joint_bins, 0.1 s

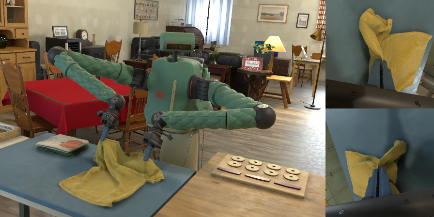R joints 112 39 -120 131 55 -70 5, 676 -96 127, 57 1 -82, -81 -10 -57, 2. L joints 89 51 -101 132 46 -78 -13, 675 160 78, 57 0 -82, 81 -18 56, 3. Torso joints 594. Base. Camera 2071 892 746, -87 -41 -25, -44 90 6

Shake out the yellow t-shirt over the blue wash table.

125 127 127 128 124 127 131 0 127 128 128 129 124 126 131 0 128 128 128 128
